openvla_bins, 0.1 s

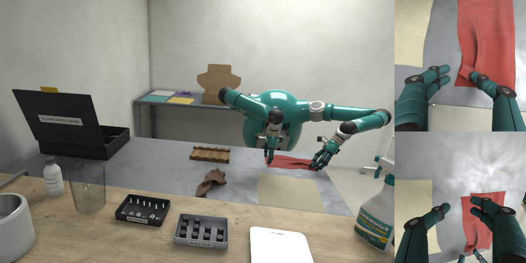R 356 131 1262, 2 84 55, 14 -54 83, 37, tips 0 -28 145, 12 26 147, -12 27 146. L 590 167 1274, -57 78 26, 16 -21 97, 37, tips 0 28 146, 12 -27 147, -12 -27 147. Base. Camera 621, 3 -93 -36

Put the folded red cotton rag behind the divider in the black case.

127 126 127 125 127 129 76 128 128 128 128 128 128 128 128 128 128 130 123 125 128 127 76 128 128 128 128 128 128 128 128 128 128 128 128
